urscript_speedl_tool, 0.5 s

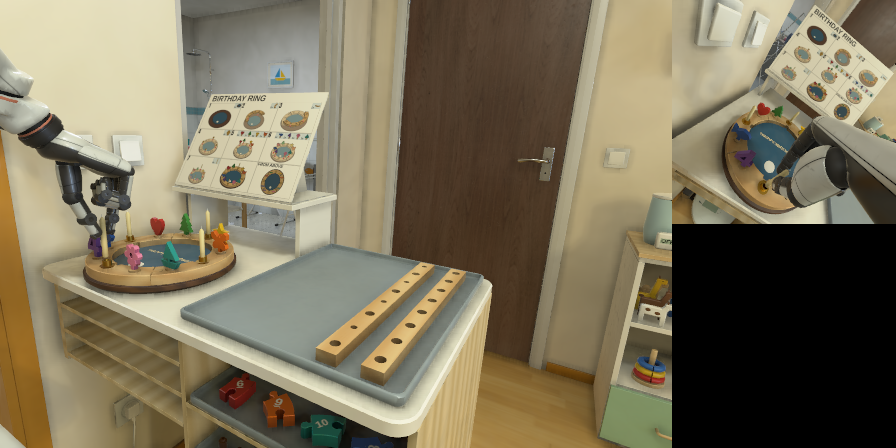R -452 202 737, 2 100 5, 51 -5 86, 0, tips 21 54 177, 23 80 179, 9 64 89, -14 61 80, -31 59 72. Base. Camera 326, 1 24 97, 100 -4 0

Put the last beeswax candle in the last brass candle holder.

speedl(in_tool([-0.001, 0.002, 0.021, 0.00, 0.00, 0.00]), a=5)
rq_move(255)
set_thumb([0.000, 0.000, 0.000])
set_index([0.000, 0.000, 0.000])
set_middle([0.000, 0.000, 0.000])
set_ring([0.000, 0.000, 0.000])
set_little([0.000, 0.000, 0.000])
set_base([0.000, 0.000, 0.000])
